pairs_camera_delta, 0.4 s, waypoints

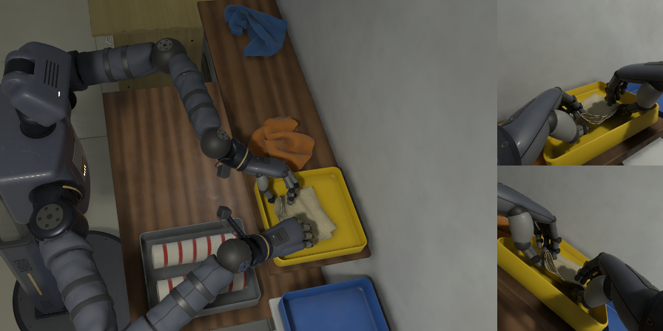R 106 166 1285, 28 24 93, 84 -53 -12, 15, tips 14 32 124, 21 62 125, 4 62 125, -13 62 122, -28 65 109. L 85 87 1328, 34 83 45, -94 28 19, 16, tips 15 -31 124, 21 -62 125, 4 -63 125, -13 -63 121, -27 -65 109. Base. Camera 2424, 12 -53 -84

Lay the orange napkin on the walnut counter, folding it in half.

R: position x=+2 y=-5 z=-6 grip=+11 thumb thumb_x=+0 thumb_y=-5 thumb_z=+0 index index_x=+0 index_y=+5 index_z=+0 middle middle_x=+0 middle_y=+5 middle_z=+0 ring ring_x=+0 ring_y=+5 ring_z=+0 little little_x=+0 little_y=+5 little_z=+0 | L: position x=+2 y=-4 z=-6 grip=+9 thumb thumb_x=+0 thumb_y=+5 thumb_z=+0 index index_x=+0 index_y=-5 index_z=+0 middle middle_x=+0 middle_y=-4 middle_z=+0 ring ring_x=+0 ring_y=-4 ring_z=+0 little little_x=+0 little_y=-4 little_z=+0 | base forward=+0 left=+0 turn_left=+0.0
